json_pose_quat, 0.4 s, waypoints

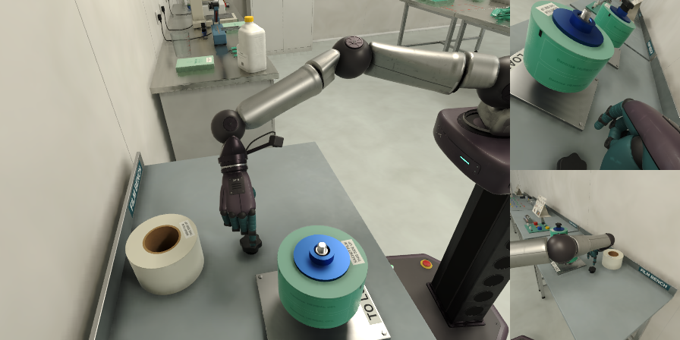R 661 164 94, -8 1 -100, -3 100 1, 46, tips 15 5 124, 15 88 126, 6 44 74, -10 41 66, -21 39 59. Base. Camera 637 676 637, 1 -80 -59, -100 4 -6
{"arm": {"position": [0.661, 0.164, 0.094], "rotation": [0.039, 0.014, -0.999, -0.005], "gripper": 0.046, "thumb": [0.015, 0.005, 0.124], "index": [0.015, 0.088, 0.126], "middle": [0.006, 0.044, 0.074], "ring": [-0.010, 0.041, 0.066], "little": [-0.021, 0.039, 0.059]}, "base": [0.000, 0.000, 0.000]}

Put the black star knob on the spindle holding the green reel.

{"arm": {"position": [0.669, 0.148, 0.063], "rotation": [0.002, 0.065, -0.998, 0.001]}}
